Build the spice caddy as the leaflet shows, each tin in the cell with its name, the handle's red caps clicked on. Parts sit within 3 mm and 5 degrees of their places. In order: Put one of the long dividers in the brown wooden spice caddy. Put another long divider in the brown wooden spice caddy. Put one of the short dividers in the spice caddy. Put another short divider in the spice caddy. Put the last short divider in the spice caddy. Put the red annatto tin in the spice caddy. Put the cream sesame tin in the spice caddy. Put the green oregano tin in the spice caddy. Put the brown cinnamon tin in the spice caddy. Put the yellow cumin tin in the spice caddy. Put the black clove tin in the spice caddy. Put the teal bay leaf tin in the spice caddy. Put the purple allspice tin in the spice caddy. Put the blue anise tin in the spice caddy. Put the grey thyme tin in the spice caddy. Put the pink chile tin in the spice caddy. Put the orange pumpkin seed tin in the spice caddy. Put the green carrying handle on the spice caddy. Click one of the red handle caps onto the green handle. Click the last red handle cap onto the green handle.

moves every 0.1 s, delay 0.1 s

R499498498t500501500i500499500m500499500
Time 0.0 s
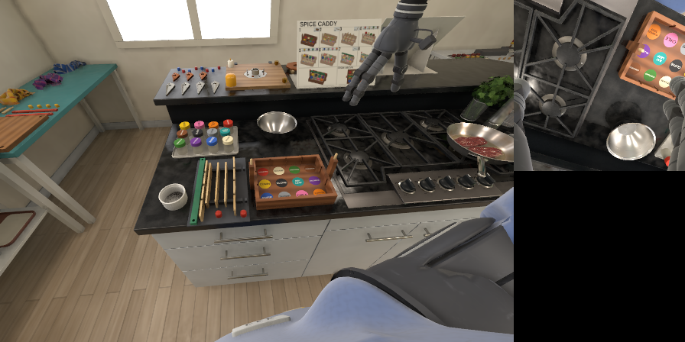C546 R591562396501600499408500460152t500408677i515590678m485590678e647459303 E476546

R499499498500489500500t500509500i500491500m500491500
R499499498500472500500t500512500i500488500m500488500
R499498498500462500500t500511499i500489499m500489499
R499498498501459499500t500508499i500490499m500490499
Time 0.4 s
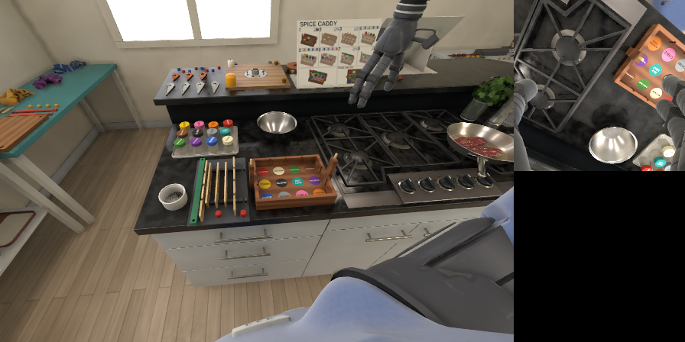C546 R591563396501600499428500431135t500420677i515578678m485578678e645456302 E476546

R499498498501459500500t500506500i500489500m500489500
R500498498500459500500t500506500i500488500m500488500
R500498499500459500500t500506500i500488500m500488500
R499498499501460500500t500507500i500488500m500488500
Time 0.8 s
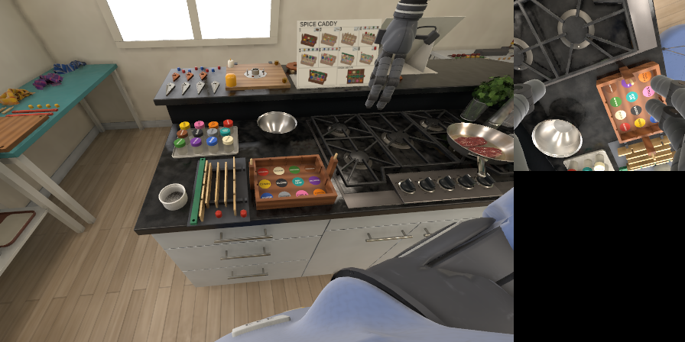C546 R591562396501600499475500403116t500427677i515566678m485566678e642453300 E476546

R499498498501460500500t500508500i500488500m500488500
R500498498500459499500t500509500i500488500m500488500
R499498499500459500500t500509500i500488500m500488500e505507504
R499499499500459500500t500509500i500488500m500488500
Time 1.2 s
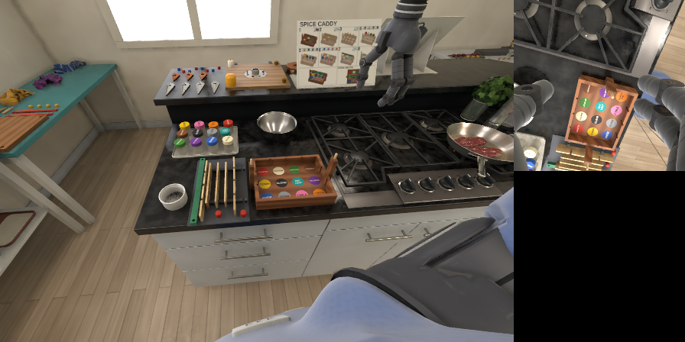C546 R591562396501600500543499410089t500438677i515549678m485549678e640450299 E476546

R501499499501459500500t500510500i500488500m500488500e502502500
R499498498501459500500t500510500i500488500m500488500e500499499
R498498497500459500500t500510500i500488500m500488500e508509504
R499498498500459500500t500512500i500488500m500488500
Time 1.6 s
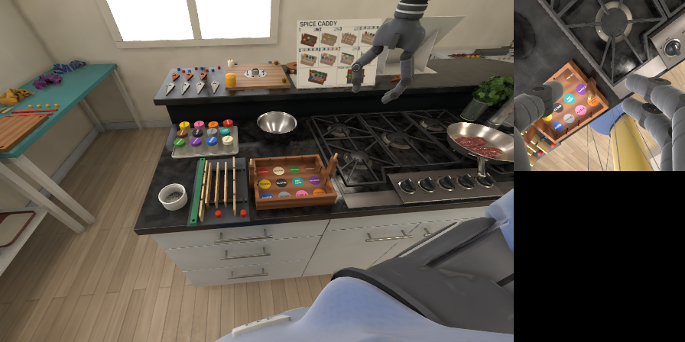C546 R591562396501600500584500445066t500449677i515537678m485537678e640450298 E476546

R500499499500459500500t500512500i500488500m500488500e500500501
R500498498500459500500t500512500i500488500m500488500
R499498498500470500500t500512500i500489500m500489500
R499498498500487500500t500512500i500495500m500495500
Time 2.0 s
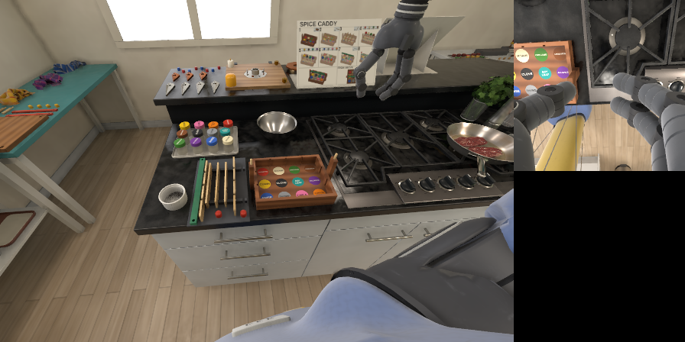C546 R591562396500600500600500506033t500465677i515521678m485521678e639449298 E476546

Rt500513500i500496500m500496500
Rt500512500
Rt500503499i500495499m500495499
Rt500510496i500490497m500490497
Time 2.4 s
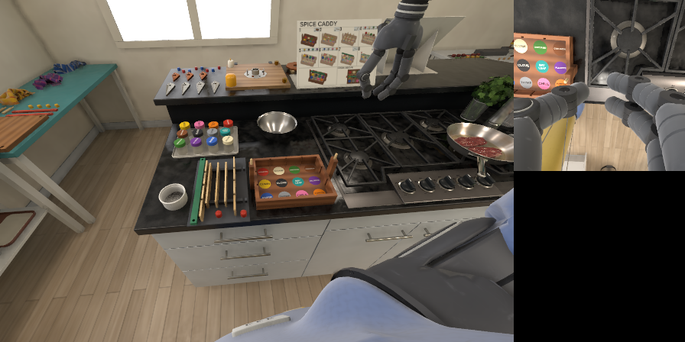C546 R591563396500600500600500508016t500478677i515517678m485517678e639449298 E476546

Rt500504499i500498499m500498499
R498497497t500509497i500496498m500496498
R498497497t500498502i500505502m500505502
Ri500505502
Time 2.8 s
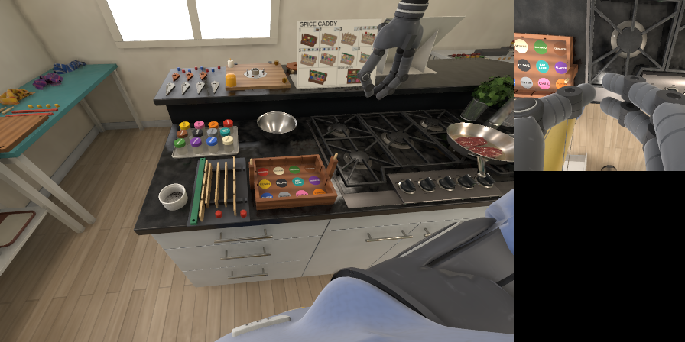C546 R591562396500600500600500508004t500485674i515512676m485512676e639449298 E476546

R499498498
hold
Ri500501500m500501500
B501503500
B503509500
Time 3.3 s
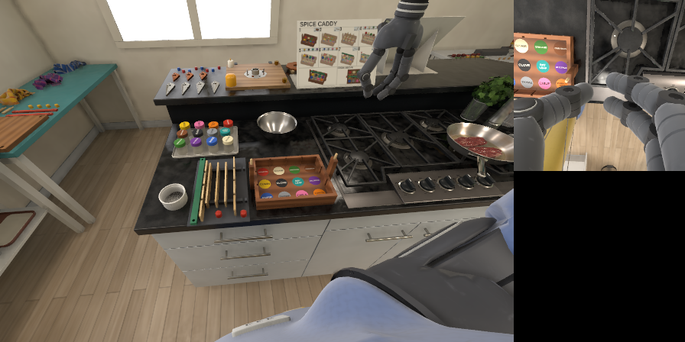C546 R590562395500600500600500508012t500482676i515517678m485516678e639449298 E476546

R498498498 B505516500
B507524500
B510532500
B512539500
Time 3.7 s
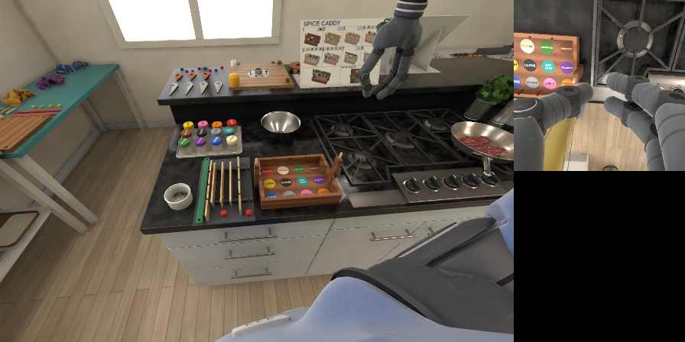C546 R590562395500600500600500508013t500482676i515517678m485517678e635449297 E476546

B513545500
B515551500
B517556500
B519560500
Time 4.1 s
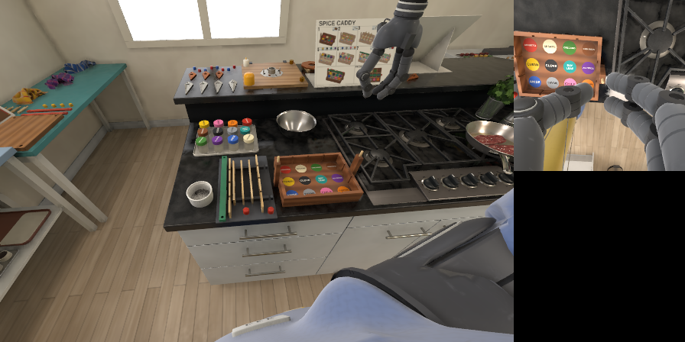C546 R590562395500600500600500508013t500482676i515517678m485517678e638449298 E476546

B519563500
B520566500
B520567500
B520567500
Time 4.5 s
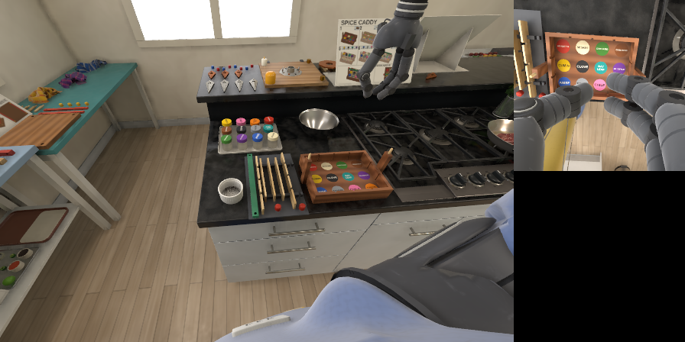C546 R590562395500600500600500508013t500482676i515517678m485517678e639449298 E476546

B520567500
B520566500
B520563500
B518559500
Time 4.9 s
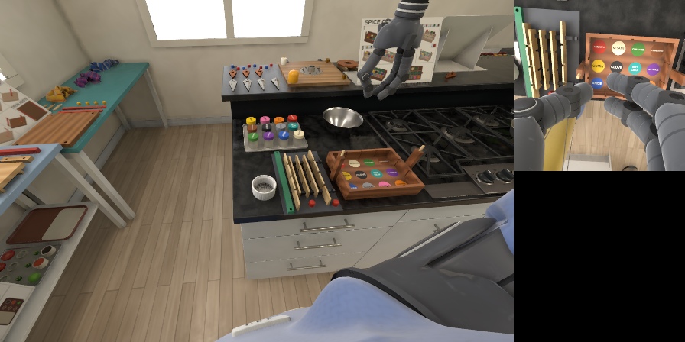C546 R591562395500600500600500508013t500482676i515517678m485517678e636449298 E476546

B517555500
B515550500
B513544500
B511538500
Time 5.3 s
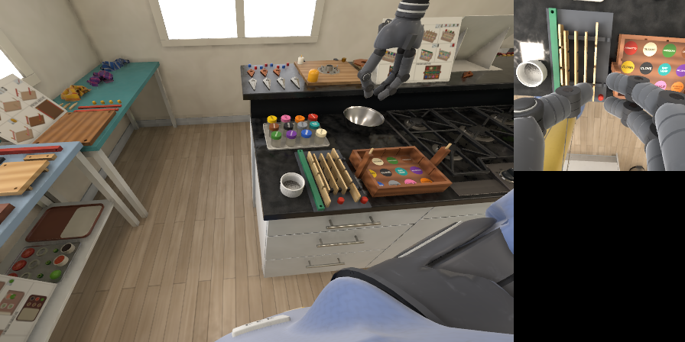C546 R591562395500600500600500508013t500481676i515517678m485517678e638449297 E476546

B510531500
B507523500
B505515500
B502508500
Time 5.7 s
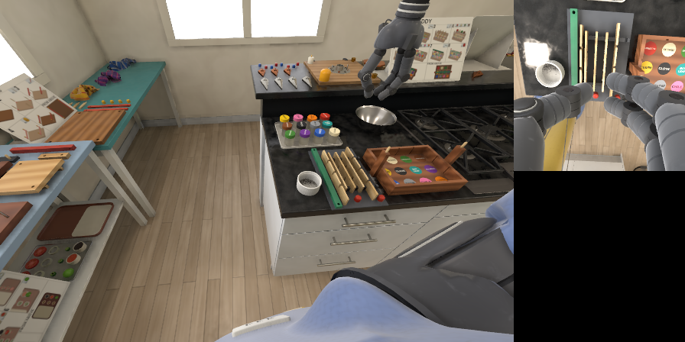C546 R591562396500600500600500508013t500481676i515517678m485517678e640449298 E476546

hold
hold
hold
hold
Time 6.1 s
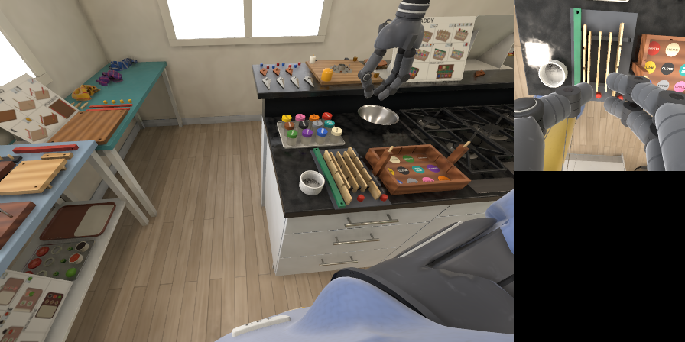C546 R591562395500600500600500508013t500481676i515517678m485517678e639449298 E476546

hold
R499501498
R500508498e502512502
R500517498e502521502
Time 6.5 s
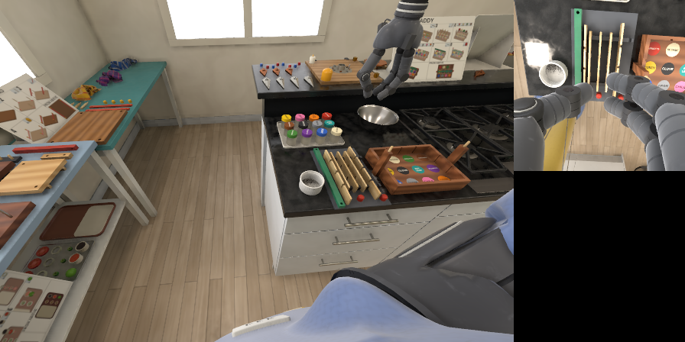C546 R591562395500600500600500508013t500481676i515517678m485517678e639449298 E476546

R500523499e502525503
R499522499e502524503
R499521498e502524503
R499520498e502524502
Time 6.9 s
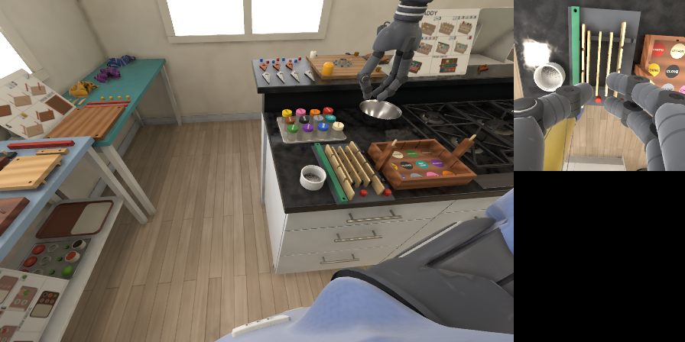C546 R591564395500600500600500508013t500481676i515517678m485517678e640451298 E476546

R499519498e501523502
R499516498e500522501
R500510498e499517500
hold
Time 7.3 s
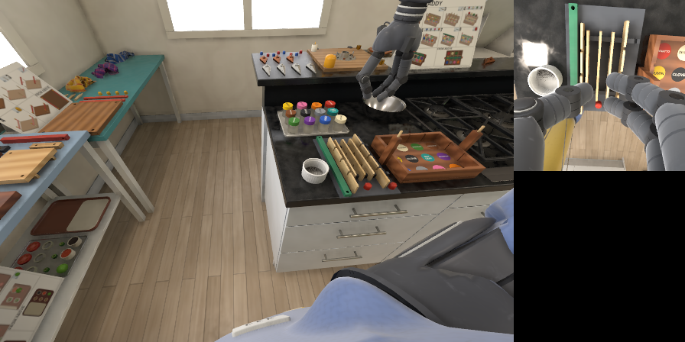C546 R591563395500600500600500508013t500481676i515517678m485517678e639450298 E476546

hold
hold
R499499499
hold
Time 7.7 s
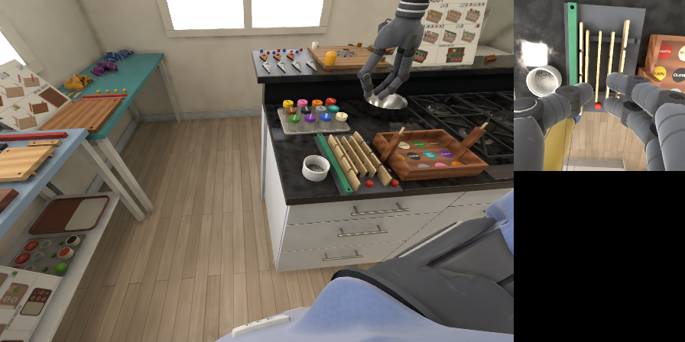C546 R591562395500600500600500508013t500481676i515517678m485517678e639449298 E476546

E495498
E474489
E442475
E412462
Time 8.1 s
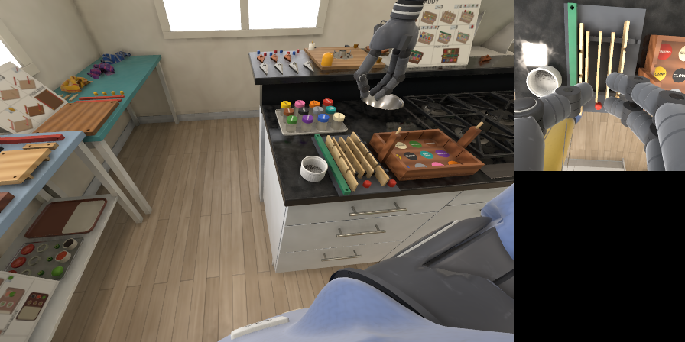C545 R586562398500600500599500511013t500481676i515517678m485517678e637449302 E474545

E394455
E396456
E417465
hold
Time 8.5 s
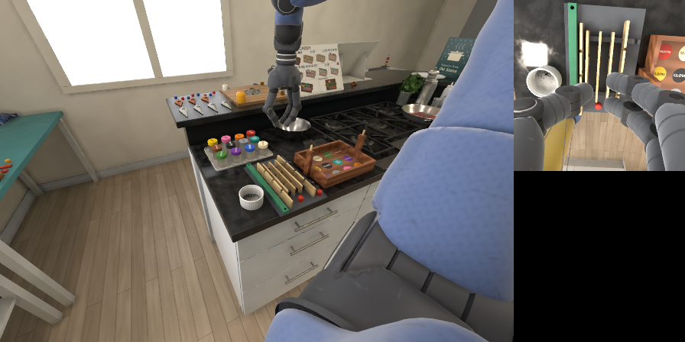C534 R502567416500600500584500554013t500481676i515517678m485517678e591454352 E448534

hold
hold
hold
hold
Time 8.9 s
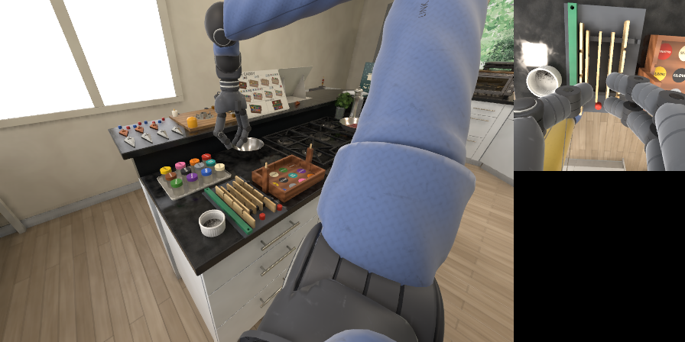C531 R480568414500600500577500564013t500481676i515517678m485517678e575455362 E441531

hold
hold
R501494500e502505504
R502491502e505510508
R504504505e508519517
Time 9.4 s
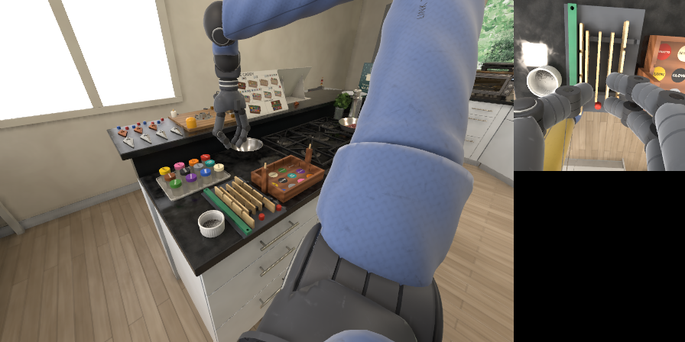C531 R480566415500600500577500564013t500481676i515517678m485517678e576456363 E441531

R506521509e506523521
R507535512
R508542513
R509548514
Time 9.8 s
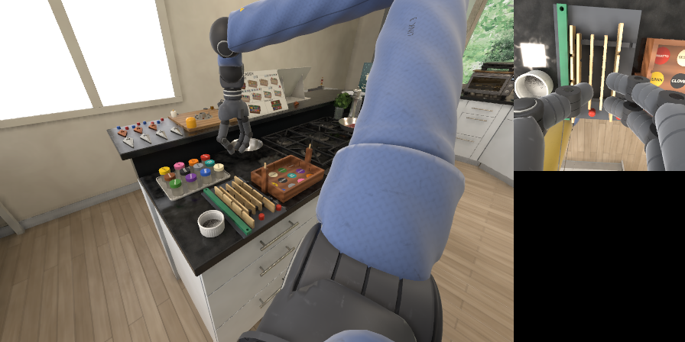C532 R482577420500600499577500564013t500481676i515517678m485517678e578463369 E441531

R509550515
R509547514501500501500
R508541512
R506533508
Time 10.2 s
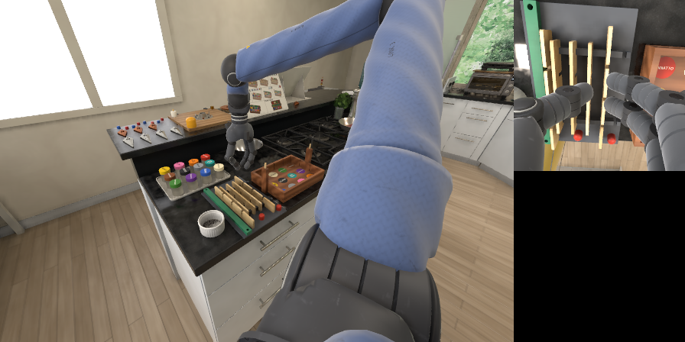C532 R486599426500600499577501564013t500481676i515517678m485517678e579474378 E441531

R504526504
R501518502
R501511500
R501504499
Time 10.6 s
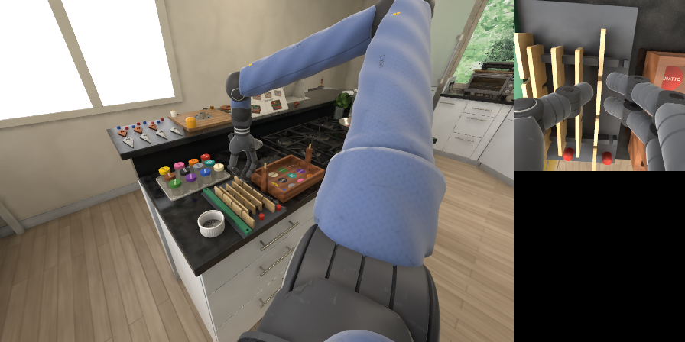C532 R487610429500600499577501564013t500481676i515517678m485517678e579481383 E441531

hold
hold
R502502496
R504505495
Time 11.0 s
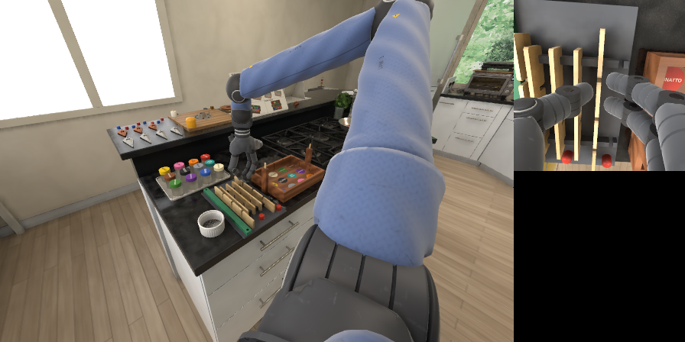C532 R488612429500600500577500564013t500481676i515517678m485517678e579482384 E441531

R506508493
R507508492
R506507493
R505507495
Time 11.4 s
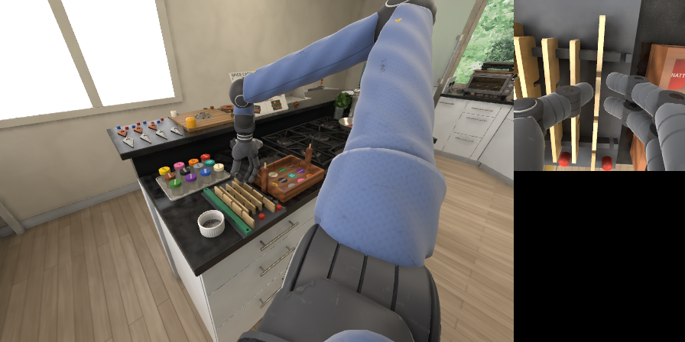C532 R490615426500600500577500564013t500481676i515517678m485517678e581484384 E441531

R502510496
R501513498
R500509499
hold
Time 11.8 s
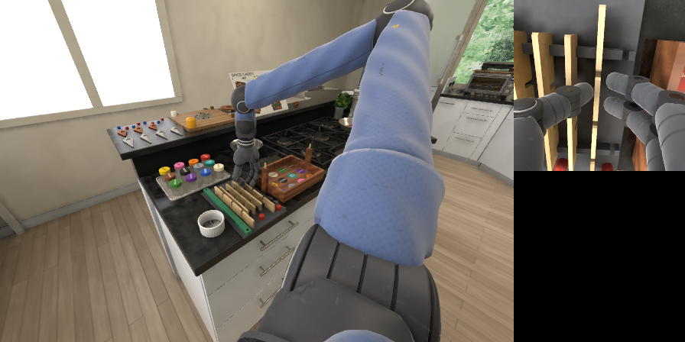C532 R491621426500600500577500564013t500481676i515517678m485517678e582487385 E441531

hold
hold
R501498498
Rt500505500i500495500m500495500
